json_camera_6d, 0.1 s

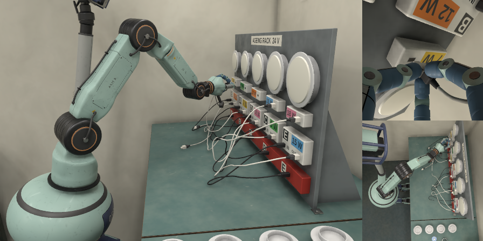R 231 -177 1327, 70 -20 68, -71 -21 67, 6, tips 0 -10 144, 11 6 144, -11 5 144. Base. Camera 1252, -4 -96 -29
{"arm": {"position": [0.231, -0.177, 1.327], "rotation": [-0.010, 0.955, 0.295, -0.712, -0.214, 0.669], "gripper": 0.006, "thumb": [0.000, -0.010, 0.144], "index": [0.011, 0.006, 0.144], "middle": [-0.011, 0.005, 0.144]}, "base": [0.000, 0.000, 0.000]}

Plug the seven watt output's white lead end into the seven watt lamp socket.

{"arm": {"position": [0.232, -0.179, 1.327], "rotation": [-0.010, 0.953, 0.304, -0.709, -0.221, 0.669], "gripper": 0.006, "thumb": [0.000, -0.010, 0.144], "index": [-0.011, 0.003, 0.132], "middle": [0.012, 0.001, 0.130]}, "base": [0.000, 0.000, 0.000]}
